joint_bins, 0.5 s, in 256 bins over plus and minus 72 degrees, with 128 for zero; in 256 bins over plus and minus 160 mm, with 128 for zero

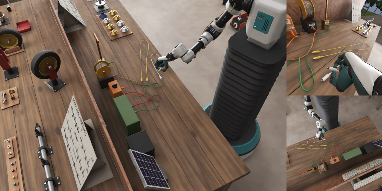R joints -9 25 99 -12 -72 104, 392 -455 48, 37 7 -93, 7 -100 -5, 1, tips 18 35 106, 20 57 108, 7 45 63, -10 43 56, -22 42 51. Torso joints 453. Base. Camera 1308 391 1313, -42 -48 -78, -71 70 -5

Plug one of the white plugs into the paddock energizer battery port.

151 119 108 116 98 157 0 128 125 130 127 129 129 128 128 128 128 128 128 128 128 128 128 128 128 128
